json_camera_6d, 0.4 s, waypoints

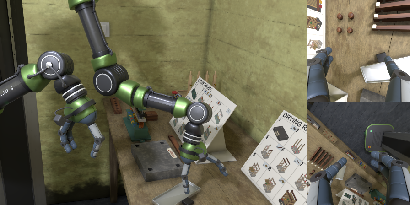R -196 128 825, -5 93 36, -91 -19 37, 57, tips 0 -38 145, 12 37 146, -12 36 146. L 175 264 1026, 39 90 21, -90 42 -11, 125, tips 0 72 145, 12 -71 146, -12 -70 147. Base. Camera 700, 5 -93 -36
{"right": {"position": [-0.196, 0.128, 0.825], "rotation": [-0.415, 0.306, -0.857, -0.908, -0.189, 0.373], "gripper": 0.057, "thumb": [0.000, -0.038, 0.145], "index": [0.012, 0.037, 0.146], "middle": [-0.012, 0.036, 0.146]}, "left": {"position": [0.175, 0.264, 1.026], "rotation": [0.183, 0.144, -0.972, -0.900, 0.422, -0.108], "gripper": 0.125, "thumb": [0.000, 0.072, 0.145], "index": [0.012, -0.071, 0.146], "middle": [-0.012, -0.070, 0.147]}, "base": [0.000, 0.000, 0.000]}

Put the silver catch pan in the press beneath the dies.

{"right": {"position": [-0.196, 0.128, 0.825], "rotation": [-0.415, 0.306, -0.857, -0.908, -0.189, 0.373], "gripper": 0.057, "thumb": [0.000, -0.038, 0.145], "index": [0.012, 0.037, 0.146], "middle": [-0.012, 0.036, 0.146]}, "left": {"position": [0.145, 0.257, 1.054], "rotation": [0.760, 0.198, -0.619, -0.648, 0.309, -0.696], "gripper": 0.125, "thumb": [0.000, 0.071, 0.146], "index": [0.012, -0.070, 0.147], "middle": [-0.012, -0.070, 0.147]}, "base": [0.000, 0.000, 0.000]}
